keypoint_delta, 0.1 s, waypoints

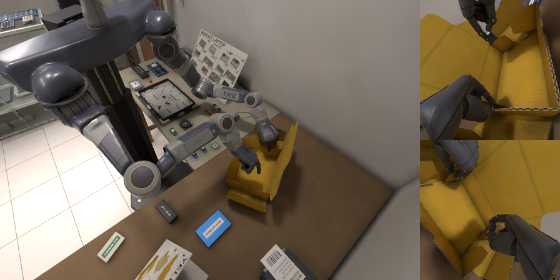R 119 690 391, -12 94 -31, 98 7 -16, 0, tips 33 78 94, 29 110 122, 5 40 64, -10 37 59, -22 37 55. L 260 750 546, 35 92 -16, -15 22 96, 0, tips 13 -42 123, 17 -53 125, 6 -45 63, -10 -43 56, -22 -42 51. Base. Camera 805, -1 78 62, 100 2 0

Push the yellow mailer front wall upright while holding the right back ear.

R498497502490494489487491479t500499500i500500500m500499500r500500500l500500500 L503506500496501501496501501t511483493i502517492m500500500r500500500l500500500 B500500500
